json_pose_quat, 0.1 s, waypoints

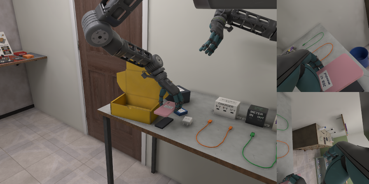R 259 22 356, -3 59 -81, -100 4 6, 96, tips 15 -12 123, 21 106 124, 4 106 125, -13 107 122. L 230 178 91, 1 -1 -100, 62 78 0, 65, tips 16 -6 125, 21 -86 125, 4 -86 125, -13 -86 122. Base. Camera -682 371 539, 93 -4 -37, -5 -100 0
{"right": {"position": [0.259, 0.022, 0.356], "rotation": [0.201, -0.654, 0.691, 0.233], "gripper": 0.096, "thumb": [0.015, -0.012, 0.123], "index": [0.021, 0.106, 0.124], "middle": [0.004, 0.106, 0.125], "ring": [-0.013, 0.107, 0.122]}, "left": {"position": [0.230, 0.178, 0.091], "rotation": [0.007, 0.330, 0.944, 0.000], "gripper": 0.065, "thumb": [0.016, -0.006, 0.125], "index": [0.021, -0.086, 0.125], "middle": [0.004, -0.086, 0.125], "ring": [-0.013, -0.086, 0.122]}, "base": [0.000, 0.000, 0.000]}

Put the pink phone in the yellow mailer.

{"right": {"position": [0.260, 0.022, 0.357], "rotation": [0.206, -0.657, 0.688, 0.230]}, "left": {"position": [0.230, 0.177, 0.098], "rotation": [0.006, 0.326, 0.945, -0.001], "gripper": 0.051, "thumb": [0.016, -0.027, 0.124], "index": [0.021, -0.075, 0.125], "middle": [0.004, -0.079, 0.124], "ring": [-0.013, -0.084, 0.122]}, "base": [0.000, 0.000, 0.001]}
